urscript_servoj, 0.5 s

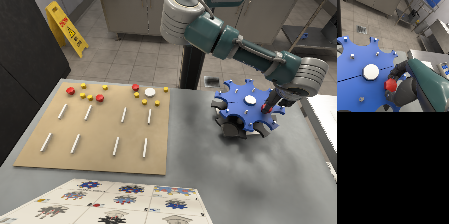R joints 83 16 -96 73 117 -71 -77, 516 69 155, 5 -8 -100, -59 80 -9, 27, tips 15 25 124, 25 66 125, 6 68 125, -10 40 60, -21 40 54. Torso joints 822. Base. Camera 808 -357 611, -58 13 -81, 17 98 4
servoj([1.4438, 0.2846, -1.6825, 1.2669, 2.0433, -1.2374, -1.3515])
rq_move(184)
set_thumb([0.015, 0.025, 0.124])
set_index([0.025, 0.066, 0.125])
set_middle([0.006, 0.068, 0.125])
set_ring([-0.010, 0.040, 0.060])
set_little([-0.021, 0.040, 0.054])
set_torso([0.822])
set_base([0.000, 0.000, 0.0000])

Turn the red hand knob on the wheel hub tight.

servoj([1.6120, 0.4187, -1.9513, 1.6212, 1.6790, -0.6558, -0.1684])
rq_move(224)
set_thumb([0.018, 0.048, 0.117])
set_index([0.022, 0.054, 0.122])
set_middle([0.006, 0.055, 0.121])
set_ring([-0.010, 0.041, 0.057])
set_little([-0.021, 0.041, 0.052])
set_torso([0.827])
set_base([0.000, 0.000, -0.0001])
